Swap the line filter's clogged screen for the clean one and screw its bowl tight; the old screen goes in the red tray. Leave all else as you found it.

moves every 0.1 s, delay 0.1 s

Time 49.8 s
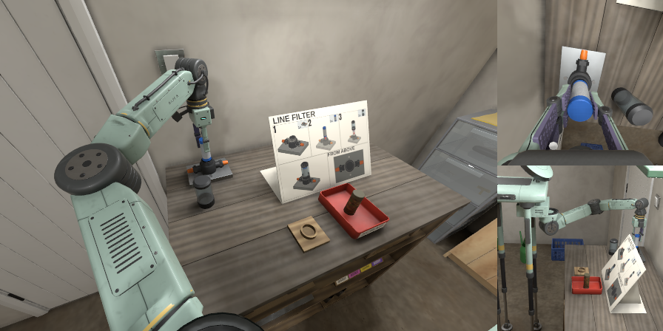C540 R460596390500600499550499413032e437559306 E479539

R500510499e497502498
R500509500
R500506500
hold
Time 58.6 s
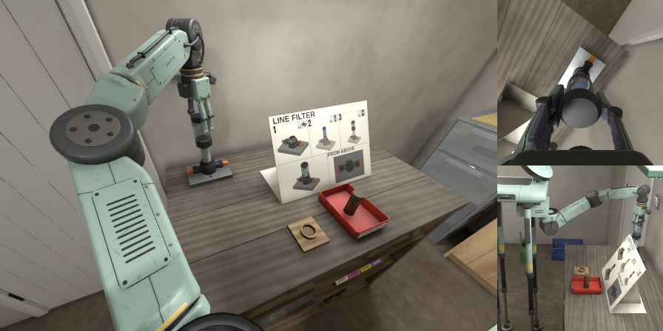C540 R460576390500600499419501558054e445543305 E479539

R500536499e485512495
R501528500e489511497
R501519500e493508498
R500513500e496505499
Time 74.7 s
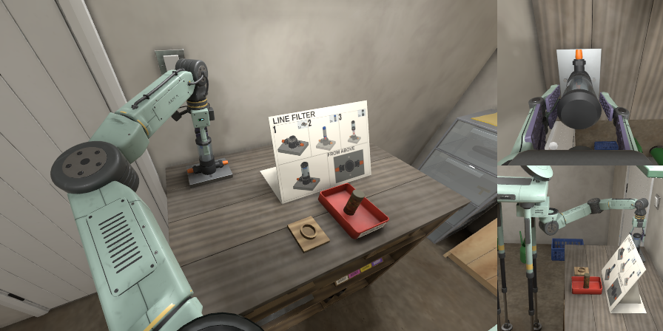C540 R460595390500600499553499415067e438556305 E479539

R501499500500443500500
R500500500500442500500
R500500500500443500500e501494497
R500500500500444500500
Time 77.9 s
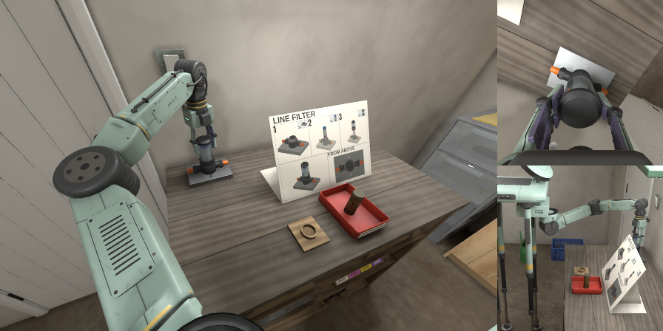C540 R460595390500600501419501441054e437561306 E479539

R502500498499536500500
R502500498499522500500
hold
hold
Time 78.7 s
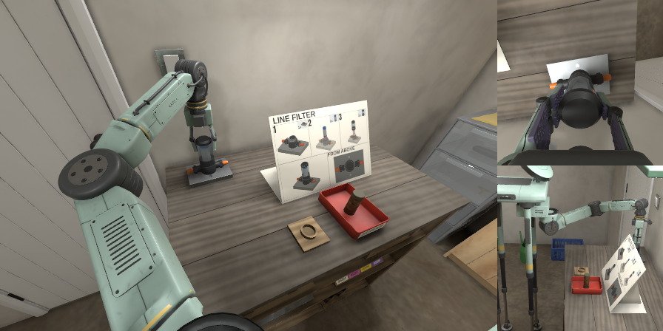C540 R460596389501600500401500489055e437562307 E479539

hold
hold
hold
R501500499500501500525
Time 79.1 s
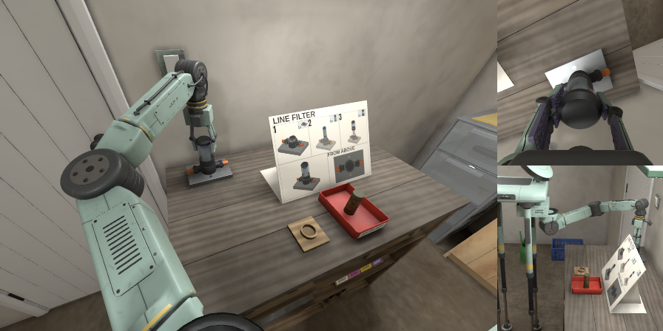C540 R460596390500600499400500502054e437562307 E479539

R501499499500501500535
R501490500
R500478500500500500540
R500469500e510481502
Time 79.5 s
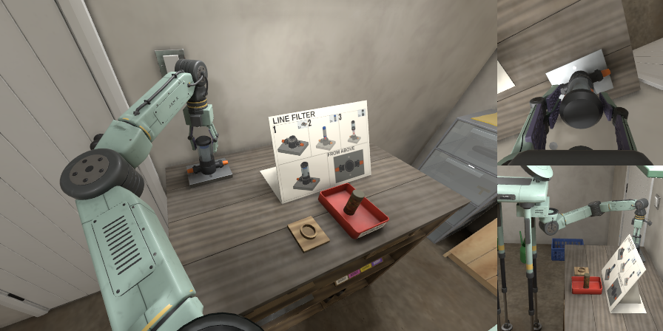C540 R460593389500600499400500502074e438560307 E479539

R500465500500500500534
R500467501
R500473500
R500484500
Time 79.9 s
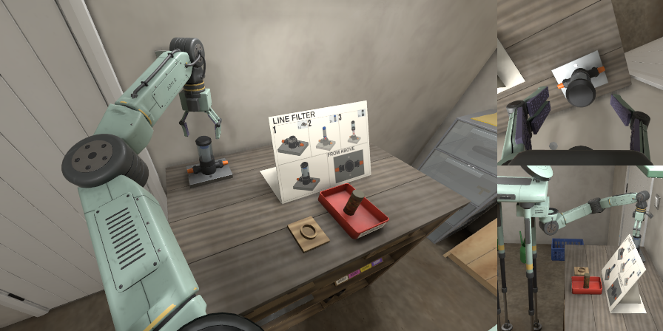C540 R460580390501600499400501502109e443553309 E479539

hold
hold
hold
hold
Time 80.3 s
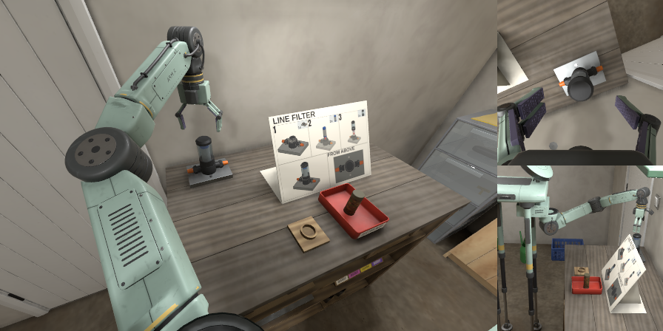C540 R460577389501600499400501502112e444552309 E479539

hold
hold
hold
hold
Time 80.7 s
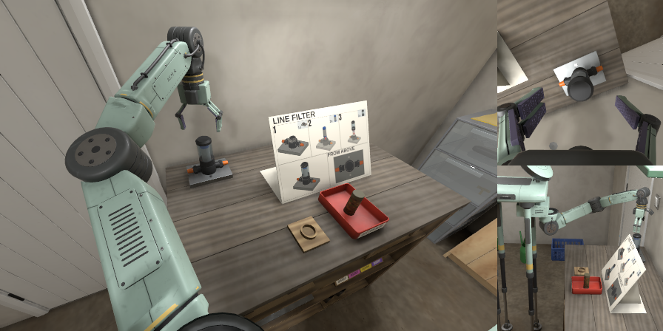C540 R460577389500600499400500502112e444552309 E479539

hold
hold
hold
hold
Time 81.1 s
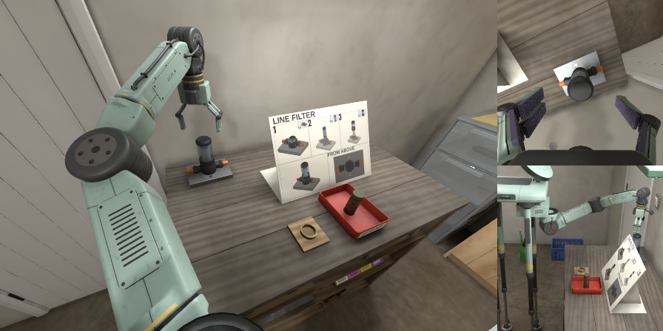C540 R460577389500600499400500502112e444552309 E479539

done
